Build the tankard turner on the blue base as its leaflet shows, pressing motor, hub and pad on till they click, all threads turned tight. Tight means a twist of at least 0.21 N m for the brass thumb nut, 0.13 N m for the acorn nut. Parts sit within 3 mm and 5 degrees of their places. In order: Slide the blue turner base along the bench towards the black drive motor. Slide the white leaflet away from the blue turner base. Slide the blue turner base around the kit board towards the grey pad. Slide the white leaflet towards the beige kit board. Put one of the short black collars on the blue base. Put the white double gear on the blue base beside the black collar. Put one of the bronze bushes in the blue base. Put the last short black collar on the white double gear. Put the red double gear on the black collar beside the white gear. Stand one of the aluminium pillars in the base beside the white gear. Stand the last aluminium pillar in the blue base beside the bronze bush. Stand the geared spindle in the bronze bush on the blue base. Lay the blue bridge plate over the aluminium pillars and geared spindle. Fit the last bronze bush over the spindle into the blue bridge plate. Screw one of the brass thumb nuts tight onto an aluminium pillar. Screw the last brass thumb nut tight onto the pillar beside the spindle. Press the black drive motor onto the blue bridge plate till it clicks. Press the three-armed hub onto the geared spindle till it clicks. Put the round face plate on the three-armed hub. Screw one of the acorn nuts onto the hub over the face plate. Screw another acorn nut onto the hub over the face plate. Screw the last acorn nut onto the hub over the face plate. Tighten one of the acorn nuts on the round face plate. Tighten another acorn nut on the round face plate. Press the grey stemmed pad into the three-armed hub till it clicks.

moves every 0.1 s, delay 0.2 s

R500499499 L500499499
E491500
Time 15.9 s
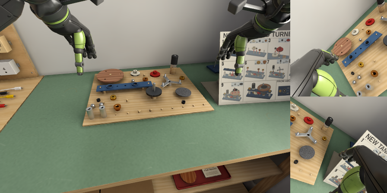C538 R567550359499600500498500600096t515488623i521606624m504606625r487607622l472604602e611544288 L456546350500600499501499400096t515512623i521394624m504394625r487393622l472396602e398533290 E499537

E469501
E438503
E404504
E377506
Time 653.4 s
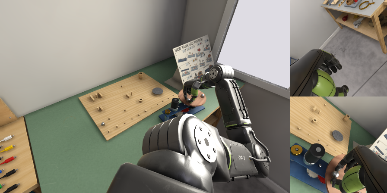C540 R554620386500600500449500586008t515528624i515560626m506543574r490540566l479539560e574605301 L408579120500600500590500543041t515481624i521425625m504425625r487425621l472424609e479582104 E430540

Rt500505499i500495498
Rt501513497i502490495m500500498r500500498l500500498
Rt502519495i503485493m500500497r500500497l501500497
Rt502519494i503484493m500500497
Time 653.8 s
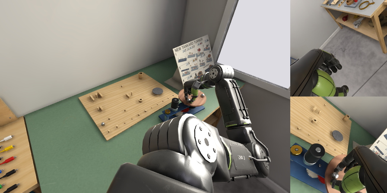C540 R554620386500600500449500586007t515527625i516556626m506543574r490540566l479539560e574605301 L408579120500600500590500543041t515481624i521425625m504425625r487425621l472424609e479582103 E430540

Ri503483493m500500497r500500497l501501497
Rm500500497r500500497
Rm500500497l500500498
Rt502517495m500500497r500500497l500500498
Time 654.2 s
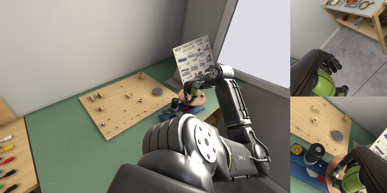C540 R554620386500600500450500586005t515530624i517556626m506544570r490540562l479540556e574605301 L408579120500600500590501543041t515481624i521425625m504425625r487425621l472424609e479582103 E430540

hold
Rm500500497r500500497l500501498
R499500500500501500500t502521493i502480491m500500497r499501498l500501498
R499500500500506500500t504532487i505470484
R498500500500511500500t504535484i505466480m500501498r500501499l500501499
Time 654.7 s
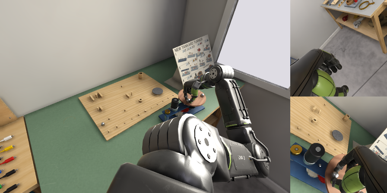C540 R554620386500600500450500587005t516530624i518556626m506544565r490540558l479540553e574605301 L408579120500600500590501543041t515481624i521425625m504425625r487425621l472424609e479581103 E430540

R498499500500513500500t505536484r500501499l500501499
R499499501500514499500m500501499
R499499501500514499500r500501499
R499500500500513500500
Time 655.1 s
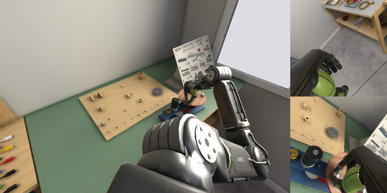C540 R554620386500600500467500594004t512531624i516556625m506545563r490542557l478542551e573606299 L408579120500600500590500543041t515481624i521425625m504425625r487425621l472424609e479581103 E430540

R500500500500508500500
Rt511536483i507467481r499501499
hold
hold
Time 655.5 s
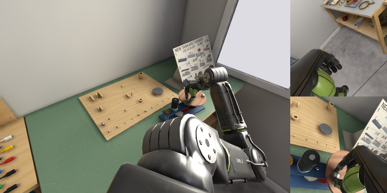C540 R554620386500600500479500598004t511531624i517555625m506545563r490543556l478542551e573608299 L409579120500600500590500543041t515481624i521425625m504425625r487425621l472424609e479582103 E430540

Rt513535484
R499500501500501500500
R499500501500506500500
R499500500500512500500
R500500500500514500500
R500500500500513500500t514536483i507467482
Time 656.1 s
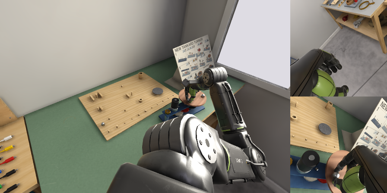C540 R554620386500600500484500599004t511531624i517555625m506545563r489543556l478542551e572608299 L409579120500600500590500543041t515481624i521425625m504425625r487425621l472424609e479582103 E430540

R500500500500509499500
hold
hold
R500500500499493500500t517536483
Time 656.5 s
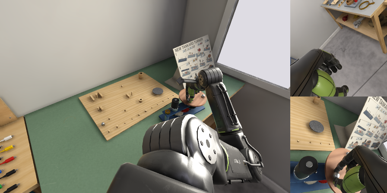C540 R554620386500600500500500600004t509531623i517555626m506545563r489543556l478542551e571609299 L409579120500600500590500543041t515481624i521425625m504425625r487425621l472424609e479582103 E430540

R500500500499486500500
R500500500500483500500
R500500500500483500500
R500501500500482500500
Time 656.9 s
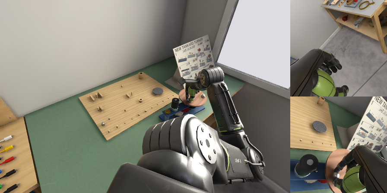C540 R554620386500600500486500599004t512531624i516556626m506545563r489543556l478542551e573608299 L409579120500600500590500543041t515481624i521425625m504425625r487425621l472424609e479582103 E430540

R499501500500484500500
R499500501500490500500t510535483i508467481
hold
Rt507534484i508466481
